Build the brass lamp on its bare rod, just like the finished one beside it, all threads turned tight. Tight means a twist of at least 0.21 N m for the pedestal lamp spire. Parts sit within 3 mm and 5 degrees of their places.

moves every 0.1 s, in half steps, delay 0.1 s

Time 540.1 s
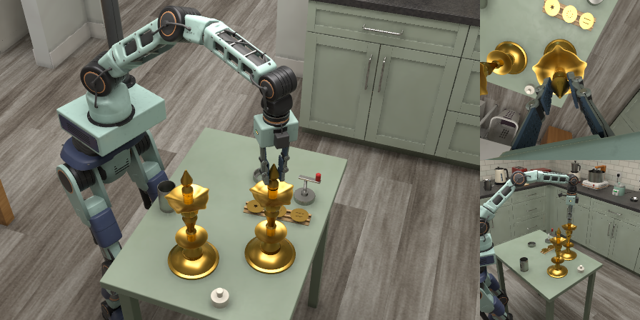C542 R524762529499600500595500531030e465689593

hold
hold
R502500501500548500500
R502500501500594500500e512506516
R502500501500608500500
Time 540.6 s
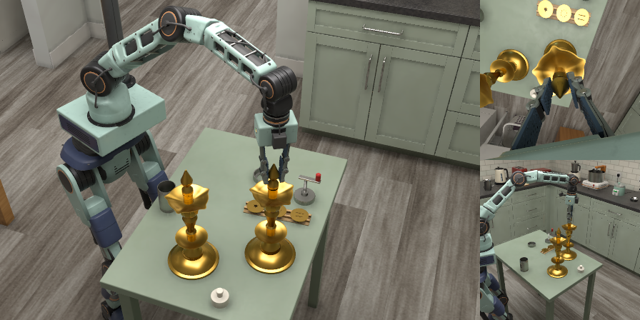C542 R524762529500600500600500497030e466690595

R502500501500610500500
R502500501500612502500
R502500501500610502500e516514513
R502500501500610502500
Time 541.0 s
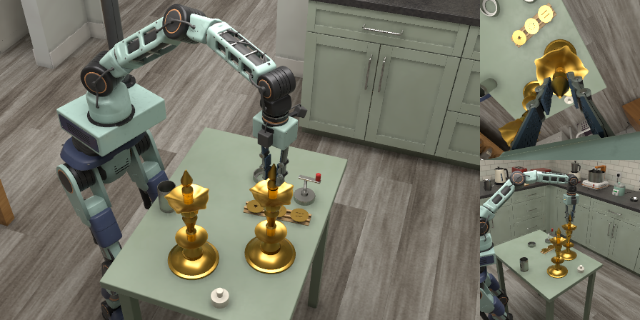C542 R524762529501600500565499424030e468691597

R502500501500612502500
R502500501502610501500e516518506
R502500501502610501500
R502500501502610501500
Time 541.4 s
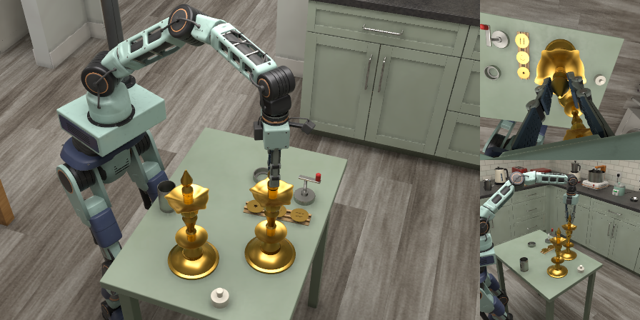C542 R524762529501600499487499401030e471694600

R502500501502610501500
R502500501502610501500e516518504
R502500501502612500500
R502500501502612500500
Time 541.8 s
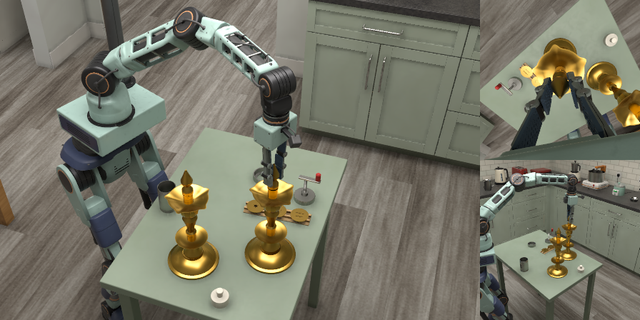C542 R524762529500600499417500444030e474697602

R502500501502610500500e512518505
R502500501502610500500
R502500501500608500500
R502500501500610500500
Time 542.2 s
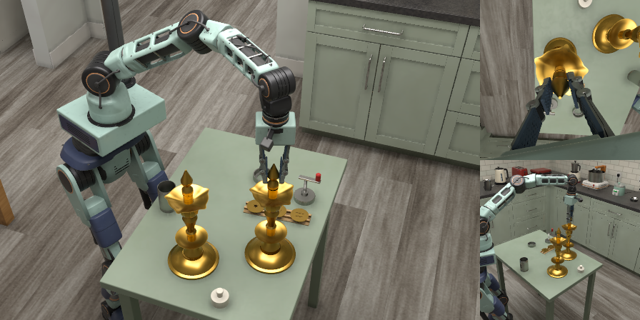C542 R524762529500600500403500523030e476700603

R504500501500612502500e511518503
R504500501500610502500
R502500501500612502500
R502500501502612501500e508518500
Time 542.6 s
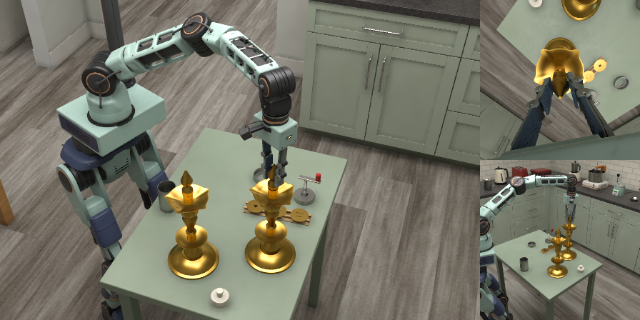C542 R524762529500600499453501588030e478703604

R502500501502608501500
R504500501502610501500
R504500501502610500500e508516498
R504500501502610500500
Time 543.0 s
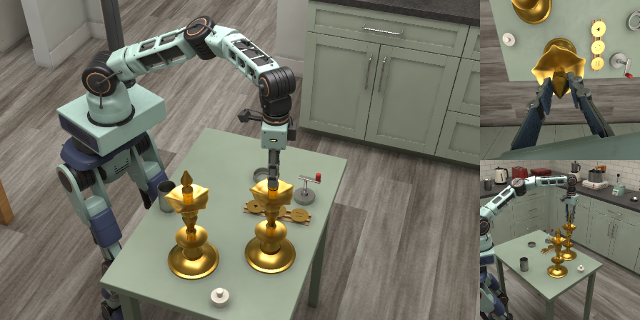C542 R523762529500600499534501594030e480706605

R504500501502602500515
R504500501502564500500
R504500501502524500500
hold
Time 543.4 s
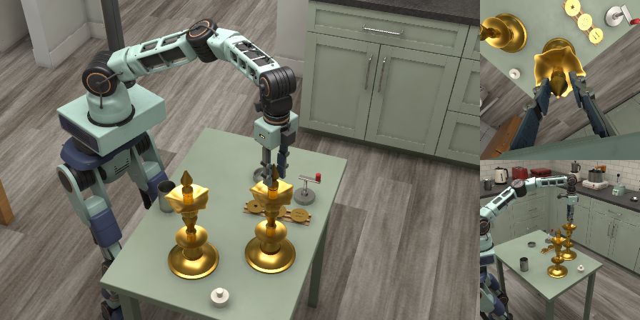C542 R524762529500600500574500567045e481707604

R498500499500492500500
R498500499500454500500e501502498
R500500500500412500500
R500500500500392500500
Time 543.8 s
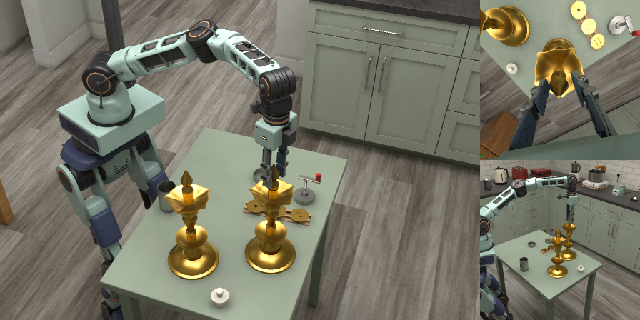C542 R524763529500600500548500588045e480707604

R500500500500390498500
R500500500500390498500e494490500
R498500500500390500500
R500500500500390500500
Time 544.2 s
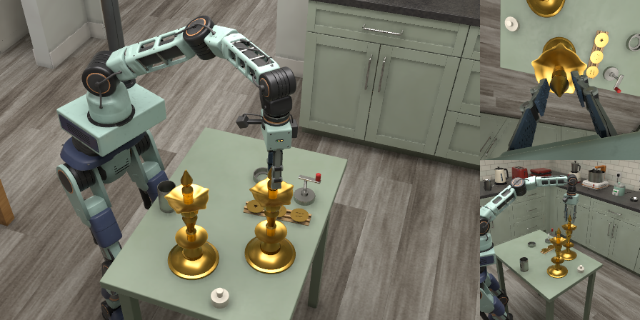C542 R524763529500600500466500594045e479704603

R500498498500390498500e493486498
R500500500500388498500
R500500502500388498500
R500500500500390498500
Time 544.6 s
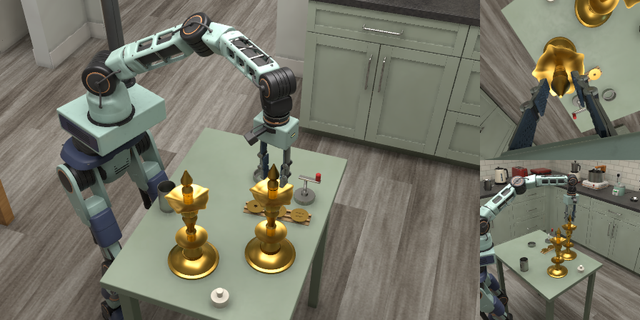C542 R524763529500600500407500538045e477701603

R500500498498390499500e493490496
R500500500498390500500
R500500502500390500500
R500498500500390500500
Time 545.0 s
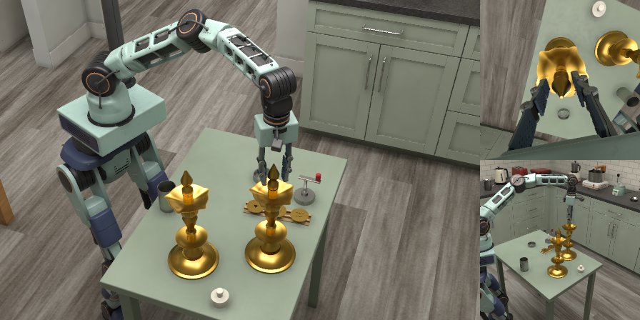C542 R524763529500600500410500457045e474698601

R500498500500390498500e491488496
R500500500500390498500
R500502500500392500500
R498500499500390500500
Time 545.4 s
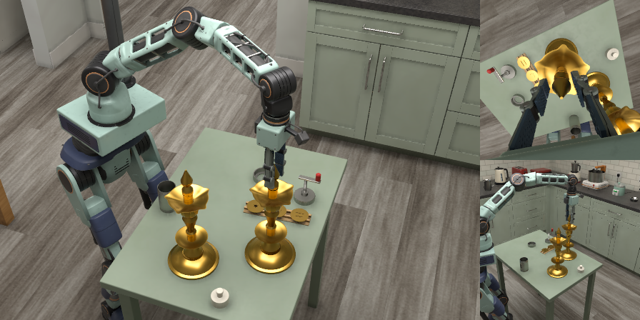C542 R524762529500600500471500404045e472695599

R500500500500390498500e491490496
R500498500500390498500
R500500502500390498500
R500500500500388498500
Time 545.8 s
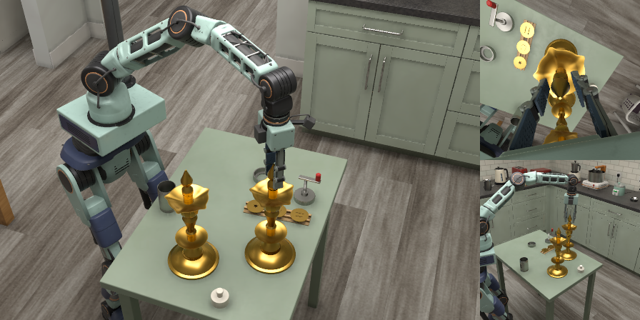C542 R524762529500600500552500414045e469693598

R498500500500388498500
R500500500498390499500e490492494
R500500500498392500500
R502500501500390500500
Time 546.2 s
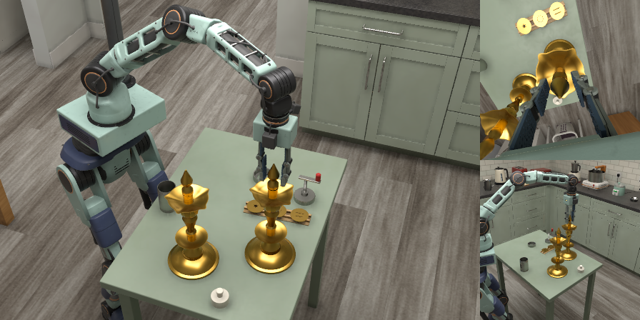C542 R524763529500600500598500481045e467691595

R500498500500396498500
R498500499500438498500
R500500500500478500500
hold
